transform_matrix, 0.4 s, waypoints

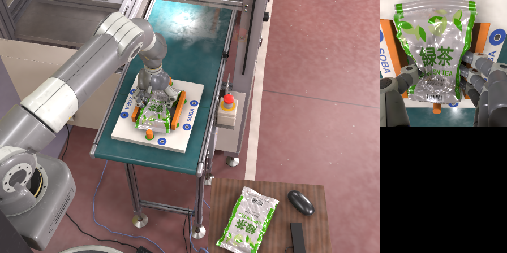R 700 -71 61, 0 1 -100, -7 100 1, 65, tips 0 -51 176, 30 39 178, 0 37 178, -30 39 178. Base. Camera -275 -526 1326, 57 19 -80, 32 -95 1
matrix: -0.998 -0.067 -0.004 0.700 -0.067 0.998 0.013 -0.071 0.004 0.013 -1.000 0.061; gripper: 0.065; thumb: 0.000 -0.051 0.176; index: 0.030 0.039 0.178; middle: 0.000 0.037 0.178; ring: -0.030 0.039 0.178
base: 0.000 0.000 0.000

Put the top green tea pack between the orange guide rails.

matrix: -0.998 -0.067 -0.005 0.701 -0.067 0.998 0.013 -0.083 0.004 0.014 -1.000 0.086; gripper: 0.104; thumb: 0.000 -0.065 0.176; index: 0.030 0.063 0.177; middle: 0.000 0.064 0.177; ring: -0.030 0.064 0.178
